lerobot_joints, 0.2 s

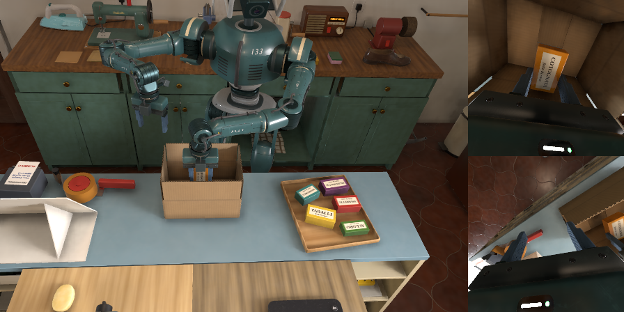R joints 91 48 -77 104 94 -103 56, 450 -216 240, 0 0 -100, 1 100 0, 80. L joints 86 4 -85 58 84 -92 74, 550 -2 150, 0 0 -100, -34 94 0, 49. Torso joints 455. Base. Camera 1325 285 1056, -70 -16 -69, -28 96 6
{"right_j1.pos": 91.0, "right_j2.pos": 48.2, "right_j3.pos": -77.0, "right_j4.pos": 103.8, "right_j5.pos": 94.1, "right_j6.pos": -103.3, "right_j7.pos": 56.5, "right_grip.pos": 73, "left_j1.pos": 85.9, "left_j2.pos": 3.7, "left_j3.pos": -84.7, "left_j4.pos": 58.3, "left_j5.pos": 84.0, "left_j6.pos": -92.4, "left_j7.pos": 74.5, "left_grip.pos": 45, "t1.pos": 454.6, "forward.pos": 0.0, "left.pos": 0.0, "turn_left.pos": 0.0}

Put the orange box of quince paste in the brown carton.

{"right_j1.pos": 91.2, "right_j2.pos": 48.2, "right_j3.pos": -76.9, "right_j4.pos": 103.7, "right_j5.pos": 94.2, "right_j6.pos": -103.5, "right_j7.pos": 56.5, "right_grip.pos": 73, "left_j1.pos": 81.3, "left_j2.pos": 3.3, "left_j3.pos": -87.0, "left_j4.pos": 56.9, "left_j5.pos": 81.4, "left_j6.pos": -87.6, "left_j7.pos": 73.7, "left_grip.pos": 32, "t1.pos": 453.1, "forward.pos": 0.1, "left.pos": -0.2, "turn_left.pos": 0.0}
